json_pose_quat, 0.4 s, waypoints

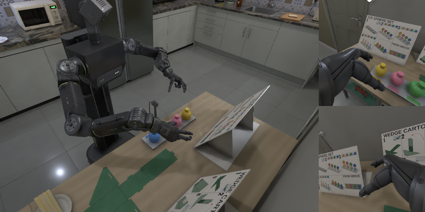R 696 -99 222, 19 82 -53, 97 -23 0, 77, tips 13 -6 105, 20 82 107, 5 85 105, -8 34 55, -18 33 50. L 473 204 156, 46 -61 -65, -80 -60 0, 79, tips 12 7 104, 20 -85 106, 5 -85 105, -8 -34 55, -18 -33 50. Base. Camera 938 -578 796, -46 61 -65, 79 61 0
{"right": {"position": [0.696, -0.099, 0.222], "rotation": [0.300, -0.686, -0.544, -0.379], "gripper": 0.077, "thumb": [0.013, -0.006, 0.105], "index": [0.020, 0.082, 0.107], "middle": [0.005, 0.085, 0.105], "ring": [-0.008, 0.034, 0.055], "little": [-0.018, 0.033, 0.050]}, "left": {"position": [0.473, 0.204, 0.156], "rotation": [0.188, 0.810, -0.408, 0.376], "gripper": 0.079, "thumb": [0.012, 0.007, 0.104], "index": [0.020, -0.085, 0.106], "middle": [0.005, -0.085, 0.105], "ring": [-0.008, -0.034, 0.055], "little": [-0.018, -0.033, 0.050]}, "base": [0.000, 0.000, 0.000]}

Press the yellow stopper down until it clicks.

{"done": true}
